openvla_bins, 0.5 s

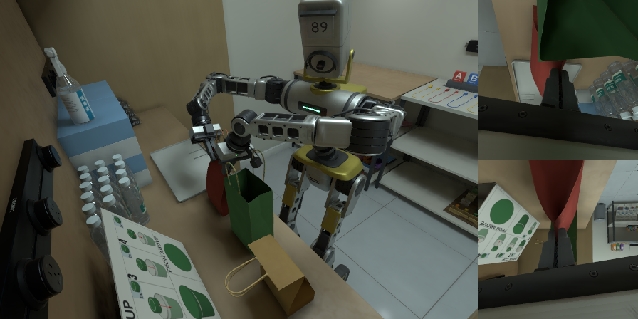R -89 -7 872, 35 91 -24, 84 -19 50, 2. L -43 37 806, -29 64 71, -84 18 -51, 2. Base. Camera 1574, -9 -81 -57

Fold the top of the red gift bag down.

136 128 134 89 95 183 0 136 128 134 87 95 181 0 128 128 128
